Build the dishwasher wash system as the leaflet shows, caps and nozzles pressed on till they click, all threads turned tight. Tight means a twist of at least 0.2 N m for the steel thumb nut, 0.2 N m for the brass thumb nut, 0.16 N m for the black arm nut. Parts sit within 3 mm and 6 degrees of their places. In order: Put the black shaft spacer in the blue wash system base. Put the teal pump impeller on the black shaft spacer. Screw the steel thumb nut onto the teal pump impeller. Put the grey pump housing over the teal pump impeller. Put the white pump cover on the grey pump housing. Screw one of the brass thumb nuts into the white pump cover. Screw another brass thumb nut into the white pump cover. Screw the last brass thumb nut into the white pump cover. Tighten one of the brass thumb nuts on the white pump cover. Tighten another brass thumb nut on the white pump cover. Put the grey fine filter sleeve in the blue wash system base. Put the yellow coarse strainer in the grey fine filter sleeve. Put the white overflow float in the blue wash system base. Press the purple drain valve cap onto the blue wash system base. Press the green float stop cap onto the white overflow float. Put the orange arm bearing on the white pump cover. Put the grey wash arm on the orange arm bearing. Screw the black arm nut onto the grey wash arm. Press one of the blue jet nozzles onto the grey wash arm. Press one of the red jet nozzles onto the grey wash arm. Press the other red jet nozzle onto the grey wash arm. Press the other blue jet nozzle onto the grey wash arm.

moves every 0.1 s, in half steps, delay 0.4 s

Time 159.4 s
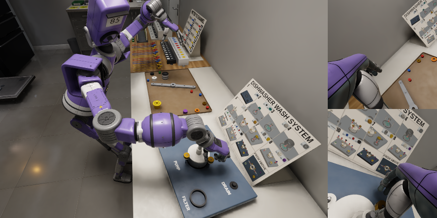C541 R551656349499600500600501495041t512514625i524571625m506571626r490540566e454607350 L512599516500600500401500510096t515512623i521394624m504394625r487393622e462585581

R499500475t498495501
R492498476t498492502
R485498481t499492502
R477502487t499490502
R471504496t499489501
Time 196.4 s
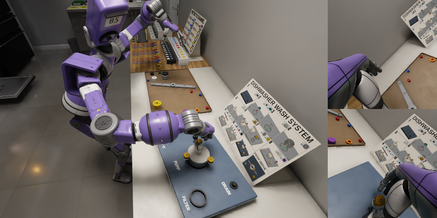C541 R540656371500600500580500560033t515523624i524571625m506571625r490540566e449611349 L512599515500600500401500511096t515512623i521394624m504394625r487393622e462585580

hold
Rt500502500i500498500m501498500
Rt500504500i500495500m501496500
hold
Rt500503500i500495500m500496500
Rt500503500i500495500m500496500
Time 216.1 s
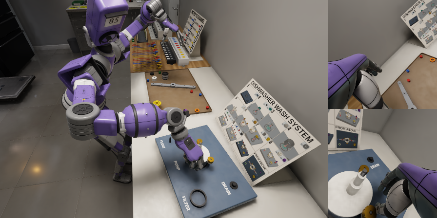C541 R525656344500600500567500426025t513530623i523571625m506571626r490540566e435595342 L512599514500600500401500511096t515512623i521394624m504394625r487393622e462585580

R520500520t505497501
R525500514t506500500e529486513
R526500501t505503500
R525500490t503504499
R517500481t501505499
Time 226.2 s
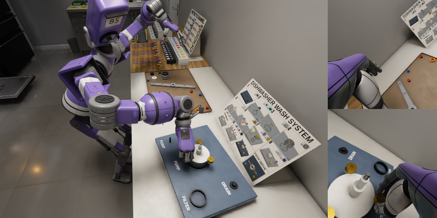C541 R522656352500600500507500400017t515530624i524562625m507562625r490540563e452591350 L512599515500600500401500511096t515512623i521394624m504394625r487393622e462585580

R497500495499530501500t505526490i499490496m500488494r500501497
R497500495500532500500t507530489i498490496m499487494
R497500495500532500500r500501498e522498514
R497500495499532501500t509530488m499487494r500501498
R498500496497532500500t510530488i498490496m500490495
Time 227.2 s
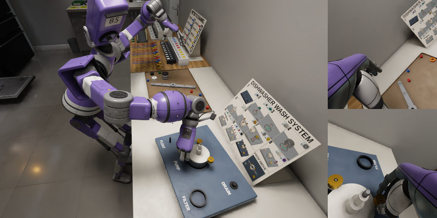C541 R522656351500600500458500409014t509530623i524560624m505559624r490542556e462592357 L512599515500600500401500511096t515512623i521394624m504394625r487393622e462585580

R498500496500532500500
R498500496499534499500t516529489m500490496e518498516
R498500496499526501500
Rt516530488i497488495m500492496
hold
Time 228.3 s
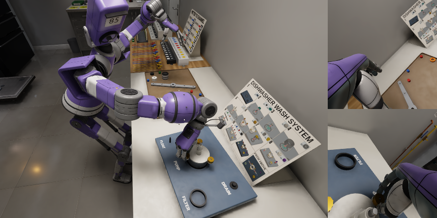C541 R521656352499600500426499432014t510530624i523560624m506557624r490544556e468594362 L512599515500600500401500511096t515512623i521394624m504394625r487393622e462585580

R501496499500442500500t501498500i500502500m500502500
R501498499500424500500t503493500i500509500m500510500r500498504
R500500500500420500500t504495501m501512500r500497506
R500502500500420500500i500505500m501509500r500497507e444490464
R500502500500426500500t502500500m501502500r500499505
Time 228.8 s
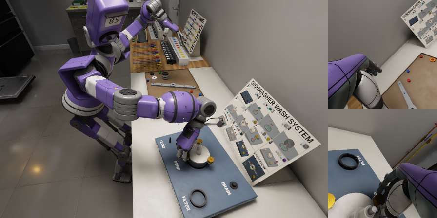C541 R522655352500600499439499421020t510527624i524563625m505561625r490544556e465592359 L512599515500600500401500511096t515512623i521394624m504394625r487393622e462585580

R499502501500454500500t502500500r500500504
R500504500
Rt501500500
hold
hold
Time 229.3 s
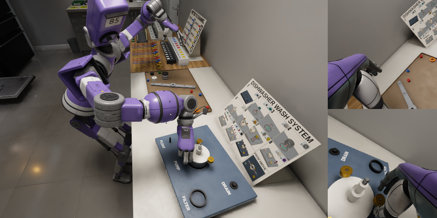C541 R522656352500600499504499400034t514522624i524571625m506572625r490540564e452591350 L512599515500600500401500511096t515512623i521394624m504394625r487393622e462585580

hold
Rt500505500i499496500m500496500
hold
Rm500496500
Rt500504500i500497500m500496500
Rt500504500i500497500m500496500
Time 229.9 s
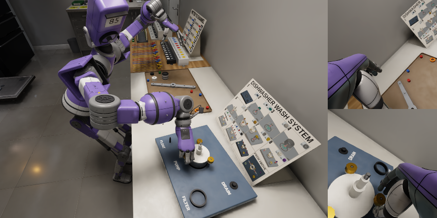C541 R522656352500600499507499400034t515522624i524571625m507571625r490541566e452591350 L512599515500600500401500511096t515512623i521394624m504394625r487393622e462585580

Rt500504500i500497500m500496500
Rt500499500i500497501m500496501
Ri500497501m500496501
Ri500495500m500501500
Ri500493499
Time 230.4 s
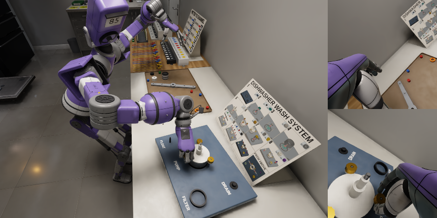C541 R522656352500600499507499400021t515528625i523565625m507564625r490541566e452591350 L512599515500600500401500511096t515512623i521394624m504394625r487393622e462585580

Rt500507499i500496499m500495499
Rt501517496i499492497m499490497r500500498
R499500501t502525492i498488495m499486495r500500497
Rt502521493i498489496m499489495
R500500500500506500500r500500497
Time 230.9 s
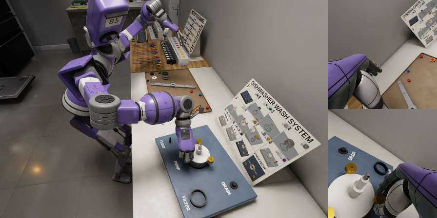C541 R522656352500600499507499400021t515527625i524561626m507563625r490541566e452591350 L512599515500600500401500511096t515512623i521394624m504394625r487393622e462585580

R500500497500518500500r500500497
R498500496500528500500
R498500496500532500500r500500497
R498500496500530500500t504523492
R497500495500530500500t506526491i497489496m500488494r500501497e521496516
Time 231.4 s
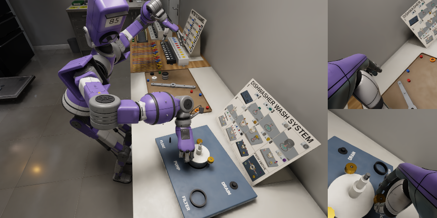C541 R522656352500600499504499400016t515529624i524560625m506560625r490541562e453591351 L512599515500600500401500511096t515512623i521394624m504394625r487393622e462585580

R496500496500530500500t508529489i497488495m499486493
R496500496500532500500t509530488r500501498
R494500497500532500500t511530488r500501499
R496498496500532500500r500501499
R498498496499532501500
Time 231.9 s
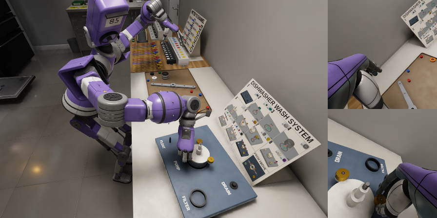C541 R522656351500600500479500402016t511528624i524559625m506560625r490541558e458591354 L512599515500600500401500511096t515512623i521394624m504394625r487393622e462585580

R498500496499532501500t512530489i497486495m500489495
R498500496500532500500
R498498496500532500500
R498500496500532500500t515530488i497486494
R501500496499532499500i497485493m501493496
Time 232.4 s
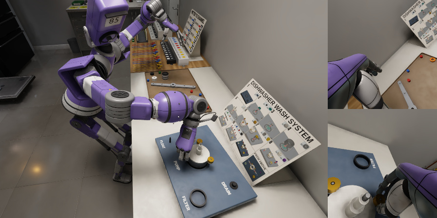C541 R522656351500600500450500413014t509529624i524559625m505558624r490543556e464593358 L512599515500600500401500511096t515512623i521394624m504394625r487393622e462585580

R501498496499526499500
R503498494t516529488i498485494m500494497
hold
Rt517529489m499493497
Rt518528489i497483494
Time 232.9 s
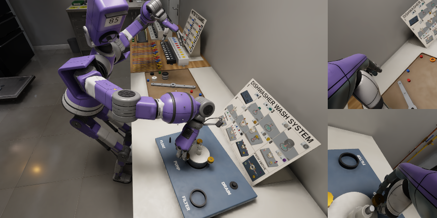C541 R521656352500600500430500429012t508530623i523559625m505555623r490543556e467594361 L512599515500600500401500511096t515512623i521394624m504394625r487393622e462585580

R504498493499500499500t510515496i498491497m500497498
R507498495499496499500t499500500i499500500m500501500e503494503
R508500497500494500500t499499500i499501500m500502501e503488505
R508500497501494499500t500499499i500501499m500502500e503492503
R507488495500494497500t501498499i500501499m501503500e497492497
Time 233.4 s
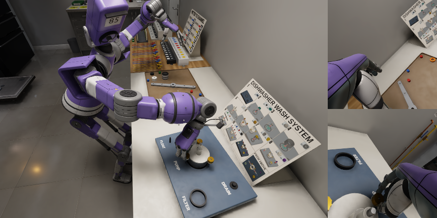C541 R521656352499600500427500432011t509531623i525560625m505554623r490543556e468595361 L512599515500600500401500511096t515512623i521394624m504394625r487393622e462585580

R505466497t501497500i500502500m501502500e494482497
R507454498500490500500t504492501i500508500m501510500r500499504e497470500
R510456498500478500500t505492501i500509500m501514500r500499505e492468500
R513466498500468500500t505495501m500511501r500499505e490474496
R514474496500464500500r500499505e485482492
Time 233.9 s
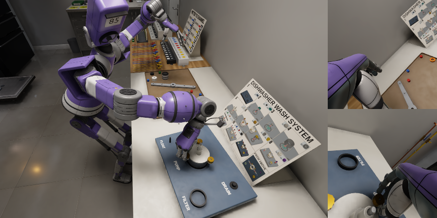C541 R522653352500600500430500429018t508528623i524563625m506560624r490543556e467592361 L512599514500600500401500511096t515512623i521394624m504394625r487393622e462585580

R514478496500464500500t502500501r500499505e485482492
R514480496500464500500
R514478496500464500500
R514480496500464500500
R514480496500464500500
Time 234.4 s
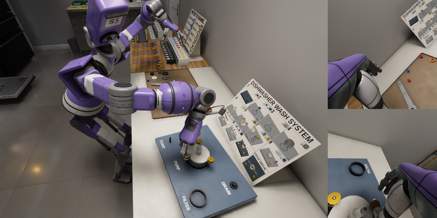C541 R525644351500600500452500412037t514521624i524572625m506573625r490541564e465585361 L512599515500600500401500511096t515512623i521394624m504394625r487393622e462585580

R515478498500464500500
R515480498500464500500
R515484498500464500500
R514488496500464500500
R514490496500464500500
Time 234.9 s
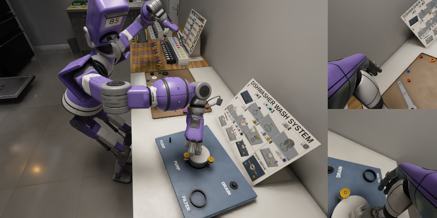C541 R529638350500600500485500401036t515521625i524572625m506573625r490540566e460583358 L512599515500600500401500511096t515512623i521394624m504394625r487393622e462585580

R515494498500462500500
R514496496501462499500
R514496496501464499500
R514496496499464499500
R515498498499462499500
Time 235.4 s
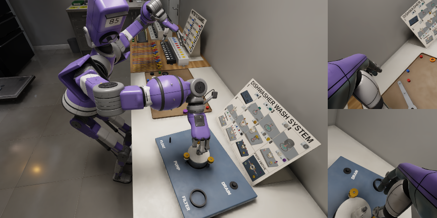C541 R533635349499600500519500402036t515521625i524572625m506573625r490541566e456582354 L512599515500600500401500511096t515512623i521394624m504394625r487393622e462585580

R514500496500464500500
R514502496501464501500e484500491
R514504496501464499500
R517504496501462499500
R514508496500464500500
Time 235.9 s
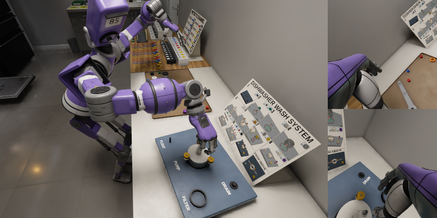C541 R537634349500600499549499413036t515521625i524572625m506573625r490541566e452584352 L512599515500600500401500511096t515512623i521394624m504394625r487393622e462585580

R514510496500464500500
R514514496500464500500
R515520495501462499500
R514522496501464499500
R514522496500466500500
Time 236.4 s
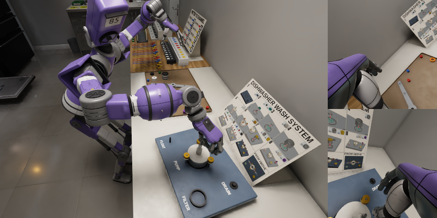C541 R541636348500600499575500434036t515521625i524572625m506573625r490541566e448586349 L512599515500600500401500511096t515512623i521394624m504394625r487393622e462585580

R514522496500466500500
R513526498500470500500e504510501
R510528498500478500500e504510501
R506522500501486499500e501504501
R503510500501494499500e503502500
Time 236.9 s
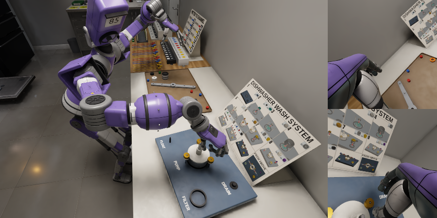C541 R545641347500600499593500463036t515521625i524572625m506573625r490541566e447590348 L512599515500600500401500511096t515512623i521394624m504394625r487393622e462585580

R500502500
hold
hold
hold
R500522500
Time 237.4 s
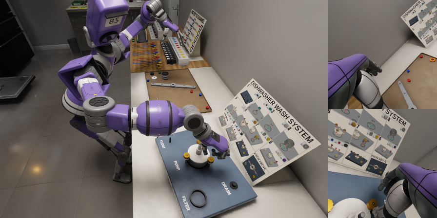C541 R547646346500600500597500478036t515521625i524572625m506573625r490541566e448592348 L512599515500600500401500511096t515512623i521394624m504394625r487393622e462585580

R500544500
R500546500
R500532500
R500520500
R500512500
hold
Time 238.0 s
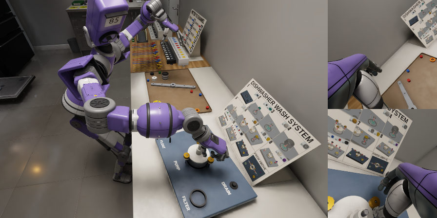C541 R547652346500600500597500478036t515521625i524572625m506573625r490541566e449594348 L512599515500600500401500511096t515512623i521394624m504394625r487393622e462585580

R500502500
hold
hold
Rt500506499i499496500m500496500
hold
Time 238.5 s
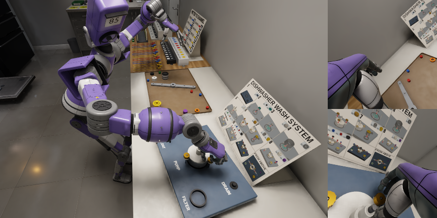C541 R547656346500600500597500478036t515521625i524572625m506573625r490541566e449595348 L512599515500600500401500511096t515512623i521394624m504394625r487393622e462585580

Rt500506500i500496500m500496500
Rt500504500i500496500m500496500
Ri500496500m500496500
Rt500505500i500496500m500496500
Ri500496500m500496500
Rt500504500i500498500m500496500
Rt501500500i500501500m500495500
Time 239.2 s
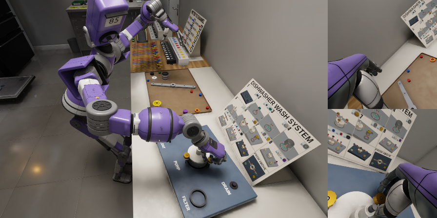C541 R547656346500600500597500478024t515527624i524566625m506566625r490541566e449595348 L512599515500600500401500511096t515512623i521394624m504394625r487393622e462585580

Rt501511497i499495499m500496498r500500499
Rt502522493i498489497m500492496r500500497
Rt503527490i498487496m500490495
R501500501500506500500t502521493i499490497m500492496r500500497
R503500500500516500500t503521493i499489497m500491496r500500497
R503500500499524499500t503522493m500490496
R504500498499528499500t504525491i497488496m499489496r500500497
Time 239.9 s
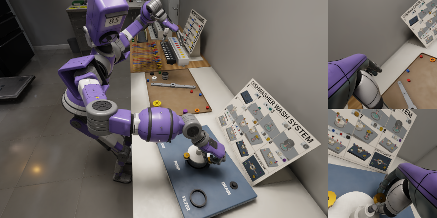C541 R547656346500600500597500478017t515531624i524563625m506562625r490541564e449595348 L512599515500600500401500511096t515512623i521394624m504394625r487393622e462585580

R504500498500530500500t505528489i497487495m499488495
R504500498500528500500t507530488i497487495m499487494r500501497e512488508
R505500497500528500500m500488495
R503500497500530500500m500489495r500501498
R503500497499530499500r500501499
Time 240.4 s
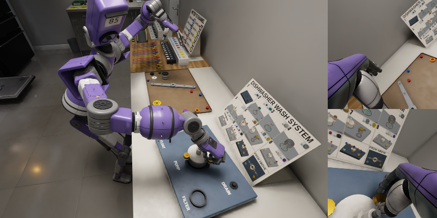C541 R547656346500600500592500460016t512531624i524562625m506561625r490541559e451595349 L512599515500600500401500511096t515512623i521394624m504394625r487393622e462585580

R503500497499528499500
R503500497500528500500
R503500497500530500500
R503500497499530499500t509530487r500501499
R503500497499528499500
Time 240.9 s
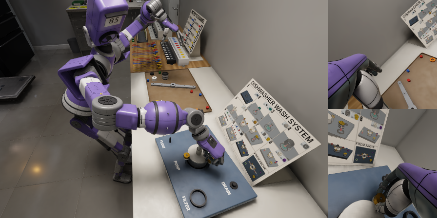C541 R547656346500600500578500438015t512531624i524562625m506561625r490542556e454593351 L512599515500600500401500511096t515512623i521394624m504394625r487393622e462585580

R503500497500528500500e524490516
R504500496500530500500
R503498494500530500500
R501498496499530499500
R501498496499530499500
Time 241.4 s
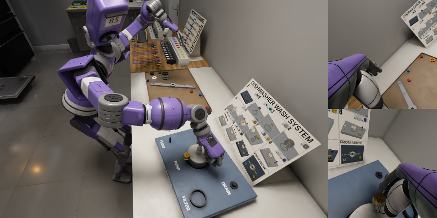C541 R547656346500600500560500420016t512531624i524562625m506561625r490543555e459592354 L512599515500600500401500511096t515512623i521394624m504394625r487393622e462585580

R501498496500530500500t510530488i498487495
R503498494500530500500
R503498494500530500500
R501498496499530499500
R501498496499530499500t512531487
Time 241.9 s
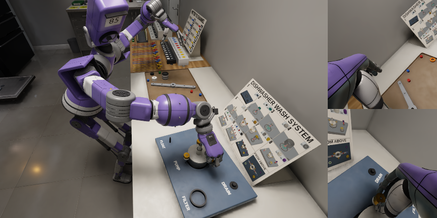C541 R546656346500600500537500407015t512531624i524562625m506560625r490543555e464592359 L512599515500600500401500511096t515512623i521394624m504394625r487393622e462585580

R503498494500530500500
R501498496500530500500
R501498496499530499500
R503500494499530499500
R503500494500530500500
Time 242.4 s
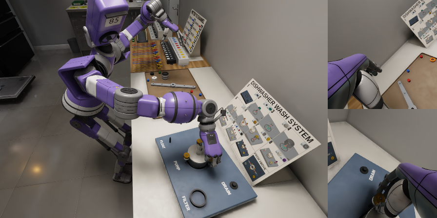C541 R546656346500600500514500401015t512531624i524561625m506560624r490543555e469593363 L512599515500600500401500511096t515512623i521394624m504394625r487393622e462585580

R501498496500530500500t514531487i497487495
R501498496500524500500
hold
hold
hold
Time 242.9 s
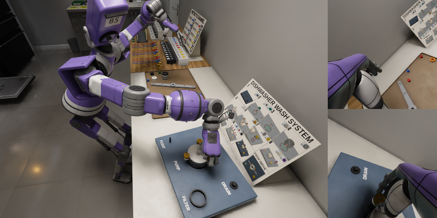C541 R546656346500600500488500401015t511531624i525561625m506560624r490543555e475595369 L512599515500600500401500511096t515512623i521394624m504394625r487393622e462585580

R503498497499498499500t507516495i498493498m500495498e500492500
R504498498499494499500t499500500i500499500m500500501e501490499
R504496498t500499500i500501500m500501500
R503494500500494500500t500499500i500502500m500502500
R503496500500462500500t501499500i500502500m500502500
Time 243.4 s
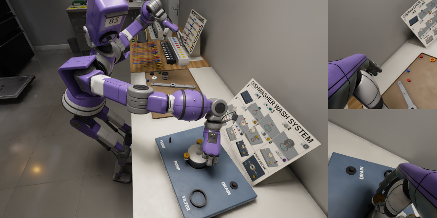C541 R546656347500600500479500402015t514530624i524562625m506560624r490543555e477595372 L512599515500600500401500511096t515512623i521394624m504394625r487393622e462585580

R501498499500424500500t501498500i500503500m500502500
R499500499500402500500t502492499i500508500m500508499r500498504e422482422
R500500500500396500500t502494500i500506500m500509500r500497506
R500500500501396501500t501497500m500506500r500498508
R500500500503396500500i499501500e431508449
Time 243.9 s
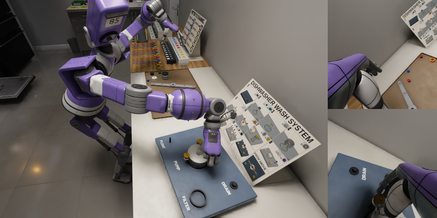C541 R547656346500600500501500400021t513527624i524564625m506563625r490543555e470593364 L513599515500600500401500511096t515512623i521394624m504394625r487393622e462585580

R499498499501404499500r500500504
R499498499501410499500
R501502499501434499500r500500502
R503504497501468499500
hold
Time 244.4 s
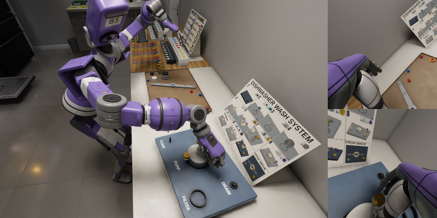C541 R547656347499600500576500435034t515522624i524571625m506571625r490540563e455592352 L512599515500600500401500511096t515512623i521394624m504394625r487393622e462585580

hold
hold
Rt500505500i500496500m500496500
hold
Rt500505500i500496500m500496500
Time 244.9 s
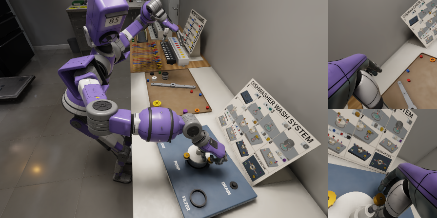C541 R547656346500600500598500478034t515522624i523571625m506571625r490541566e449595348 L512599515500600500401500511096t515512623i521394624m504394625r487393622e462585580

Rt500504500i500496500m500496500
Rt500504500i500496500m500496500
Rt500499500i500496500m500496500
Ri500496500m500496500
R500500500i500501500m500496500
Rt501505499i500498499m500499499
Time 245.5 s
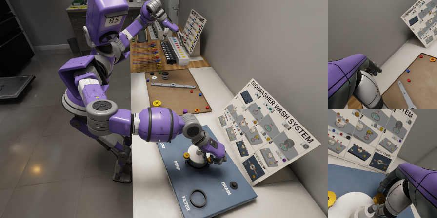C541 R547656346500600500598500478023t515528624i523566625m506565625r490541566e449595348 L512599515500600500401500511096t515512623i521394624m504394625r487393622e462585580

Rt502517496i499493498m500494497r500500498
Rt502522493i499490497m500492496r500500497
Rm500491496
R500500500500506500500i498490497m500490496r500500497
R503500500500518500500t501519494r500500497
R503500500500526500500e509488505
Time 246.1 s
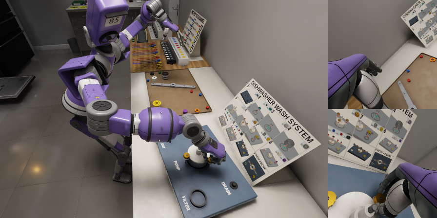C541 R547656346500600500598500478017t515530624i524563625m506562625r490541564e449595348 L512599515500600500401500511096t515512623i521394624m504394625r487393622e462585580

R501500499500528500500t502521493i499490497m499490496r500500497
R503500497500528500500t504523492i499490496
R503500497500528500500t505521493i498491497r500501497
R504500496500528500500t506523492i498491497
R503500494499528501500t508526491i498490497m499488495r500501498
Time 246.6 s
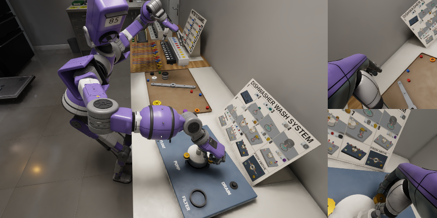C541 R547656346500600500593500462016t513530624i524561625m507561625r490541560e450594349 L512599515500600500401500511096t515512623i521394624m504394625r487393622e462585580

R501500496497530500500t509529489i498489496m499487494r500501498
R501500496499530499500
R501500496500530500500r500501499
R501500496500530500500t510529488e519490512
R501500496500528500500
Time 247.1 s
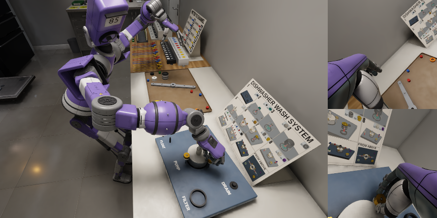C541 R547656346500600500582500442016t511530624i524560625m506561624r490542557e453593350 L512599515500600500401500511096t515512623i521394624m504394625r487393622e462585580

R500500494500530500500
R500500494499530501500t512529488
R500500494499530501500
R501500496500530500500
R503498497500530500500t513529488i497487495m500490495
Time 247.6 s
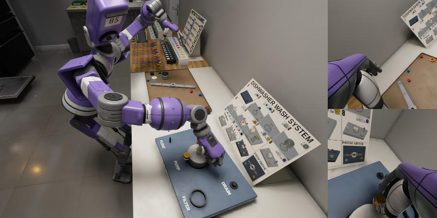C541 R547656346500600500562500422015t510530624i524559624m506561624r490543555e458592354 L512599515500600500401500511096t515512623i521394624m504394625r487393622e462585580

R504498498500528500500m500492496
R504500498499528499500
R504500498499530499500t515529488
R504498498500530500500e527498524
R504498498500530500500
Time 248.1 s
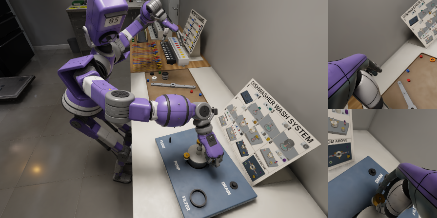C541 R546656346500600500539500408014t510530623i525560625m506558623r490543555e463592358 L512599515500600500401500511096t515512623i521394624m504394625r487393622e462585580

R504498498500530500500t518529488i496486495
R506498500500528500500t518529488m500495498
R507498501500528500500
R508500500500528500500
R508500500501530499500t520529488i498485494m500497499
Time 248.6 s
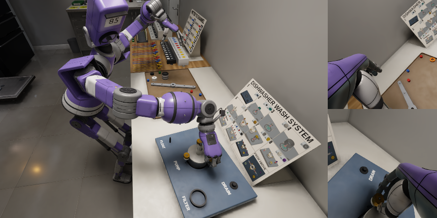C541 R546656346500600500514500401011t509531623i524560625m506555622r490543555e469592363 L512599515500600500401500511096t515512623i521394624m504394625r487393622e462585580

R508498500501530499500
R508498500500528497500t509526490i498488495m500496497
R511498499499522499500t509528489i497485495m499493497
R510498498500512500500
hold
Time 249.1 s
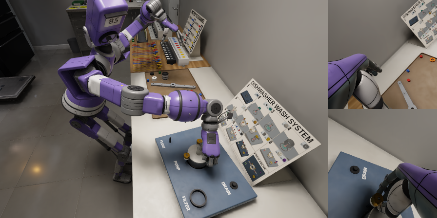C541 R545656346499600500488500401008t508533623i524560625m506553622r490543555e474595369 L512599515500600500401500511096t515512623i521394624m504394625r487393622e462585580

Rt514522492i498485495m500493498
R509500505t511513495m500491496
R510500506501496499500t511509497i499489496m500492496r500500501
R510500509501492499500t509495502i499500498m501502498r500499505
Rt506480505i501511500m501512500r500498508
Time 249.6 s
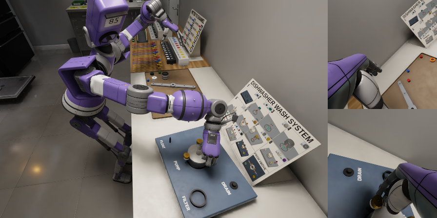C541 R545656345499600499477499403000t506549618i523556625m505554623r490543555e477596372 L512599514500600500401500511096t515512623i521394624m504394625r487393622e462585580

R510496509t508474507i500514501m501514501r500500507
R510496509501482499500t509469507i500513501r500499505e492486491
R510500509500454500500t510470506i500506500r500499503e471480466
R503510503500432503500t513476503m500502500e447482445
R499504499501422501500t504496501e440484438
